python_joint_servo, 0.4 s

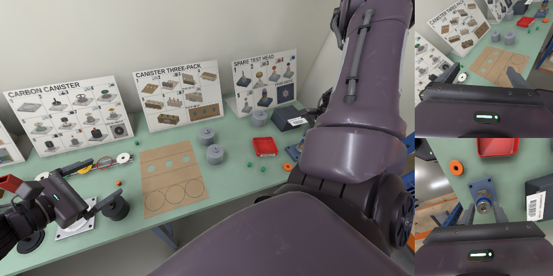R joints -39 135 -65 92 24 32 -116, 212 -675 109, 0 0 -100, 85 -53 0, 42. L joints 27 61 -35 127 -42 -1 -137, 457 48 238, 37 -81 -45, -91 -22 -34, 110. Torso joints 825. Base. Camera 116 -50 652, 51 -40 -76, -61 -79 0
right.servo_j([-0.680, 2.360, -1.132, 1.604, 0.412, 0.553, -2.030])
right.gripper.move(0.042)
left.servo_j([0.474, 1.073, -0.602, 2.224, -0.725, -0.016, -2.392])
left.gripper.move(0.110)
torso.move(0.825)
base.move(0.000, 0.000, 0.000)

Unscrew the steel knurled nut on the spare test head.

right.servo_j([-0.461, 2.298, -1.105, 1.625, 0.120, 0.579, -1.320])
left.servo_j([0.475, 1.072, -0.603, 2.223, -0.725, -0.016, -2.392])
